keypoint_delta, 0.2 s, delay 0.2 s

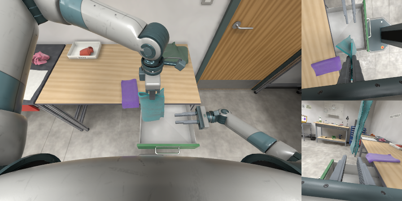R 155 685 270, -99 14 0, 0 0 100, 33. L 6 457 286, 0 100 0, 1 0 -100, 5. Base. Head 0 60. Camera 1609, 0 87 50, 100 0 0

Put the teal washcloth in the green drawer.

R473507495500494497497494488 L500500500500500505500500495 B500500500
